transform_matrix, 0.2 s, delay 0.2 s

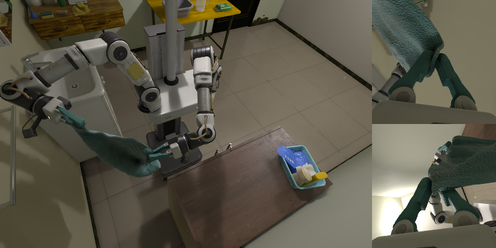R 302 -449 1276, 70 67 -23, -14 -19 -97, 2. L 439 -281 1172, -7 -99 -16, 82 -14 55, 2. Camera 696 -326 1741, -48 30 -83, 43 90 7
right matrix: 0.696 -0.142 0.704 0.302 -0.717 -0.187 0.672 -0.449 0.037 -0.972 -0.232 1.276; gripper: 0.002
left matrix: 0.568 0.820 -0.065 0.439 0.092 -0.142 -0.986 -0.281 -0.818 0.554 -0.156 1.172; gripper: 0.002

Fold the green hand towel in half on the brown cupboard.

right matrix: 0.767 -0.051 0.639 0.353 -0.637 -0.171 0.751 -0.401 0.071 -0.984 -0.164 1.287; gripper: 0.000
left matrix: 0.615 0.789 -0.022 0.473 0.175 -0.163 -0.971 -0.196 -0.769 0.593 -0.239 1.224; gripper: 0.000
